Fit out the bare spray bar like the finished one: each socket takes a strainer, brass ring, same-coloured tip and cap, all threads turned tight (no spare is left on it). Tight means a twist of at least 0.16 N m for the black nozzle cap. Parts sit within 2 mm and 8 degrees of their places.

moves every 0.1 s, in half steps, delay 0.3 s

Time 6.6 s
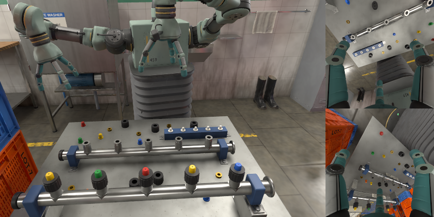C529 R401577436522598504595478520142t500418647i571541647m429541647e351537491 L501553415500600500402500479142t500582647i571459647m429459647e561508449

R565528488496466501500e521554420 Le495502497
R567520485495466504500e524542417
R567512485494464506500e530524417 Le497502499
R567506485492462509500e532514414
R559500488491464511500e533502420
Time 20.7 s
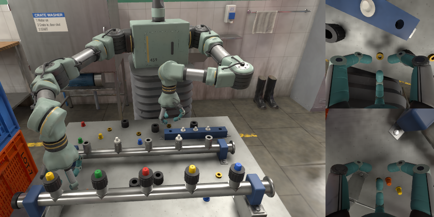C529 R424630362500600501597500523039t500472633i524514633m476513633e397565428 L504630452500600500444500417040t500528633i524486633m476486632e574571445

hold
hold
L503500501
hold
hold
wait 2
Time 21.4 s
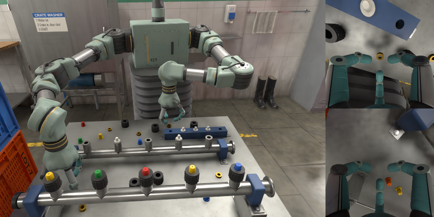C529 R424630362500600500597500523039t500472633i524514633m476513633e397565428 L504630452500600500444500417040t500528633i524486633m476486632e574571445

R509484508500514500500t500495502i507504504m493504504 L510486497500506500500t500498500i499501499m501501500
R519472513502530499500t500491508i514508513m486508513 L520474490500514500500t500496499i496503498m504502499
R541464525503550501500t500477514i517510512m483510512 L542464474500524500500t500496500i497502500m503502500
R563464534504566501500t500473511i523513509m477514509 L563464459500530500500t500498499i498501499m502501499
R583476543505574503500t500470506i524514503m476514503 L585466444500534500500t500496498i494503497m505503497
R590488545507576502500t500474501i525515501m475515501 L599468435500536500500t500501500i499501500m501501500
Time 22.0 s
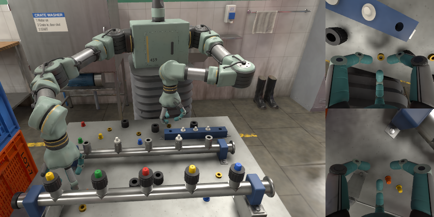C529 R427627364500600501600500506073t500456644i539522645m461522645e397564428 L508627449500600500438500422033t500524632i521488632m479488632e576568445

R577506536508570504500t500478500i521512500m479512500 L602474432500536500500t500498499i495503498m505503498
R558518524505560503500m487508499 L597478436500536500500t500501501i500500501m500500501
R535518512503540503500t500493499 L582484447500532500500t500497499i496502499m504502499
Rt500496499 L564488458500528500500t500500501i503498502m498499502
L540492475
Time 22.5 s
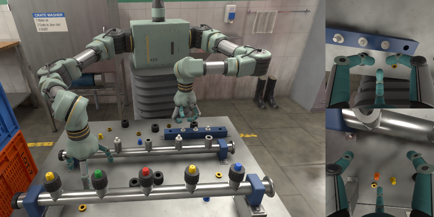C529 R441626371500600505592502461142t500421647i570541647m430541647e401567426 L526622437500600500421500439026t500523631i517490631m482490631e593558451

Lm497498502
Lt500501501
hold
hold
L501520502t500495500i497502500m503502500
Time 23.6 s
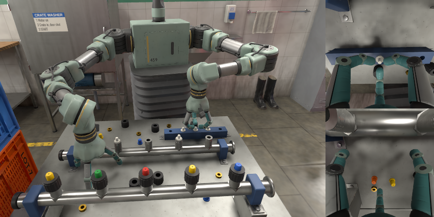C529 R443628371499600506590503456142t500417646i571541647m430541647e402568426 L532628432500600500415500447018t500516633i515491632m485492633e598559454

Lt500496500i496503500m504503500
Lt500496500i496503500m504503500
L503496501500498500500t500495500i496503500m504503500
L503480501500494500500t500499498i498501498m503501498
L501458502500488500500t500496496i494503495m506503494
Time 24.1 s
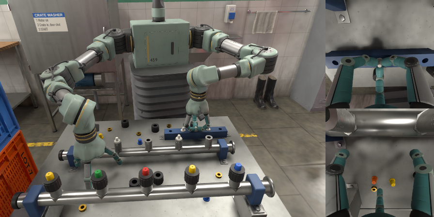C529 R443628371499600506590503456142t500417646i571541647m430541647e402568426 L532629432500600500415500447007t500512633i510494633m490495633e598560454

L501426502500482500500t500493493i490506491m510506490
L496400499500478500500
L479378486500476500500t500493496m509505493
L457370470500474500500t500494496e453428471
L427384448500474500500e418438455
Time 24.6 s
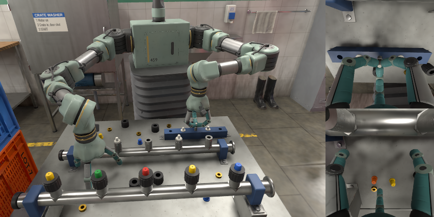C529 R443628371499600506590503456142t500417646i571541647m430541647e402568426 L532620432500600500419500441005t500511631i510495632m492495632e598554454

L403406432500472500500
L384434419500472500500
L373454412500472500500
L370474407500472500500
L370488407498472501500
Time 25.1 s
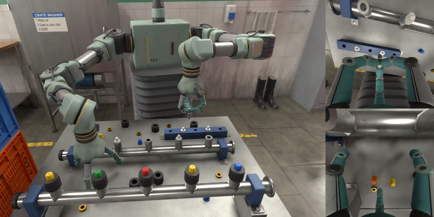C529 R443628371499600506590503456142t500417646i571541647m430541647e402568426 L519599422500600500431500427005t500511631i510495632m492495632e584542446

L375500412498472501500
L387506421498474501500
L407508433498476501500
L429508449498480501500
L459506469
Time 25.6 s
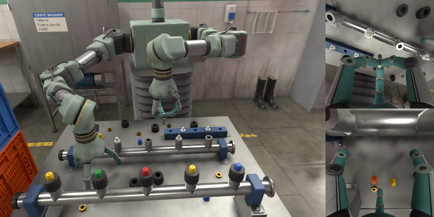C529 R442628371499600506590503456142t500417646i571541647m430541647e402568426 L494597403501600501446501416005t500511631i510495632m492495632e554540439

hold
L495500497
hold
L501498502498500501500
hold
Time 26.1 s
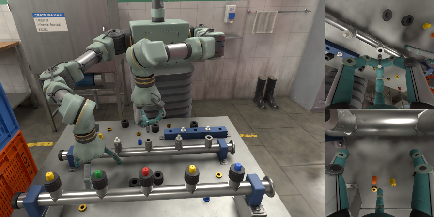C529 R442628371499600506590503456142t500417646i571541647m430541647e402568426 L485598396501600501454501411005t500511631i510495632m492495632e541541439

L499500504
L499518504
L501536504
L501544504
L503540503
L503532503
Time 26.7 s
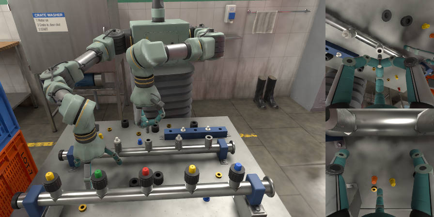C529 R442628371499600506590503456142t500417646i571541647m430541647e402568426 L484600396500600500454500411005t500511631i510495632m492495632e541542438

L503528503
L501532504
L501536504
Re508500498 L501538504e494538500
L501534504
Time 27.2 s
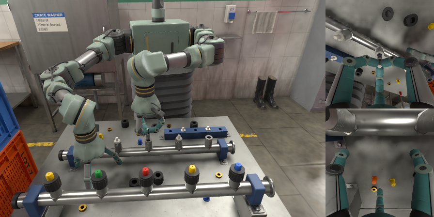C529 R442628371499600506590503456142t500417646i571541647m430541647e402568426 L484607396500600500454500411005t500511631i510495632m492495632e542547438

L501522504
L501512504
hold
hold
hold
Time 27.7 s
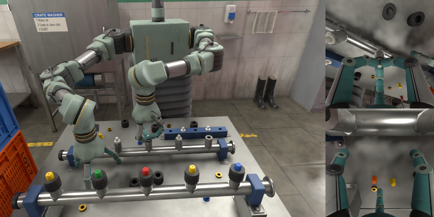C529 R442628371499600506590503456142t500417646i571541647m430541647e403568426 L484614396500600500454500411005t500511631i510495632m492495632e541552438

hold
R494502494 L503498503500498500500t500495498i492504495m506505496
R485504486 Lt500498499i497501498m502502498
R481508479 Lt500501500i501500500m499500500
R478508478 Lt500502500i502499500m498499500
R481510479 Lt500503500i503498500m498498500
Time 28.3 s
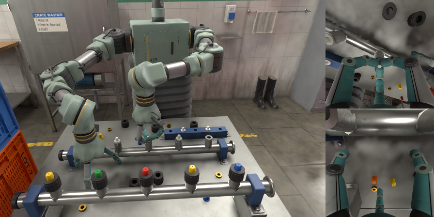C529 R442628370499600506590503456142t500417646i571541647m430541647e403568426 L484614397500600500454500411005t500511632i510495632m491495632e541553438

R484510482 L501494502t500504500i504498500m497498500
R490510488 L501476504500502500500t500514500i511494500m489493500
R494510495 L502454508500504500500t500517502i511493501m487492501
R498508501 L510428524500506500500t500512502
L518416551500506500500t500504500i505497501
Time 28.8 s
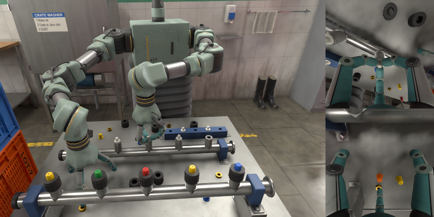C529 R438631366499600506590503456142t500417646i571541647m430541647e405568425 L484614396500600500454500411017t500517632i515492632m487492632e541552438

R504502507 L532440588500506500500
R506500511 L545478620500506500500t500499499m499500500
R511500515m501499501 L554524642500506500500
R517498520502500499500e505504496 L559556651500506500500e598560511
R521498525e501508502 L558580656500506500500
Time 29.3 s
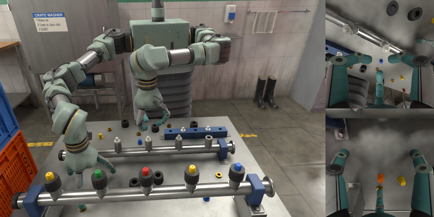C529 R438632366499600505590503456142t500417646i571541647m427542646e405569425 L488603407501600500451500413040t500528632i524486633m476486633e551545438

R526498529m504498502 L557594654502508499500
R527498533 L552596645502508499500
R527498533m505498502 L548592632503508501500
R524498530m505498502 L539580609
R518498524m505498502 L531564585503506501500
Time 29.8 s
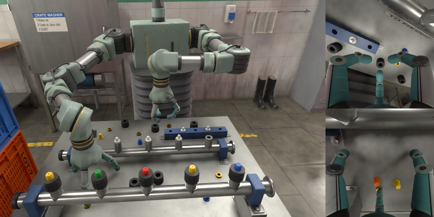C529 R441632370500600505590503456142t500417646i571541647m427542646e403570426 L498617435501600499447499415040t500528632i524486633m476486633e568558441

R514498517m505498502 L520542557
hold
Rm505498502
hold
R501496504
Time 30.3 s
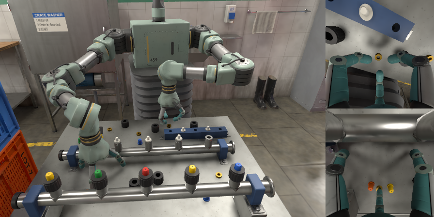C529 R445632374500600505590503455142t500417646i571541647m428541646e402571427 L504629451500600500444500417040t500528632i524486633m476486633e573568444

R501490504m505499501
R501480504
R501470502m504499501
R501470502m498500500
Rm496501499
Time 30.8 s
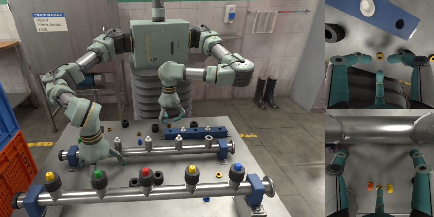C529 R445631374500600506590503456142t500417646i571541647m433540648e402571427 L504630452500600500444500417040t500528632i524486633m476486633e573569444

hold
hold
hold
hold
R506496500 L504498501 B499500498
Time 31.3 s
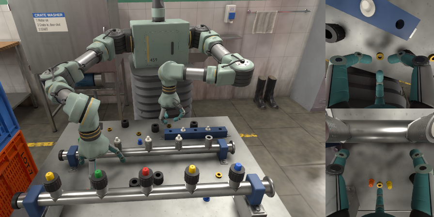C529 R445628374500600506590503456142t500418646i571541647m430541647e402569426 L504630452500600500444500417040t500528632i524486633m476486633e573568444

R515496495500498500500 L508498499498498501500 B498500495
R525496488500496500500 L514498498498496501500 B497500491
R536496482500494500500 L520498496498492501500 B496501487
R547496477498492501500 L525498494500490500500 B495501483
R557496474498490501500 L529498493500490500500 B493501480
R564496469498488501500 L533498492500490500500 B493500479
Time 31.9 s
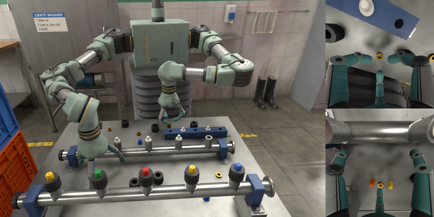C529 R444628374500600507589503455142t500418646i571541647m430541647e403569428 L504630452500600500444500417040t500528632i524486633m476486633e573568444

R565496467500488500500 L532498490500490500500 B493501479
R565496467500488500500 L532498490500488500500 B493501479
R563498467500490500500 L534498489500488500500 B493501480
R559496473498490501500 L531498492500490500500 B494500482
R547496477498492501500 L525498492500492500500 B496500486
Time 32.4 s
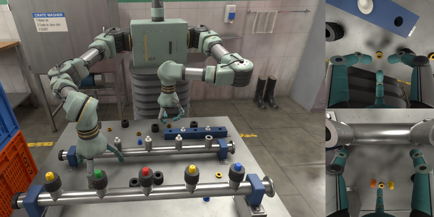C529 R443628375500600506589503455142t500418646i571541647m430541647e408567432 L503630452500600500443500418040t500528632i524486633m476486633e573568443

R536496482 L519498494500494500500 B497500490
R525498488500496500500 B498500494
hold
hold
hold
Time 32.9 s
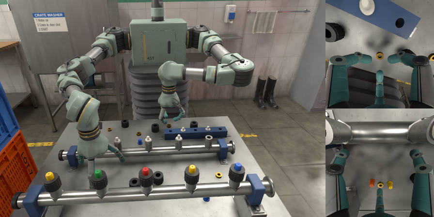C529 R445628374500600506589503455142t500418646i571541647m430541647e414566435 L504630452500600500444500417040t500528632i524486633m476486633e573568443

hold
R499476504t500503500i498499500m502499500 L501522502t500497500i498501500m502501500
R500452506t500512500i491495500m509495500 L500546500t500495500i496502500m505503500
R497416511498500501500t500513500i490494500m510494500 L502554499t500495500
R492392521t500511500i491495499m509495499 L503546501t500496500i496503500m505503500
R477374547497500499500t500507500i492495499m509495499 L501526502t500497500i496503500m505503500
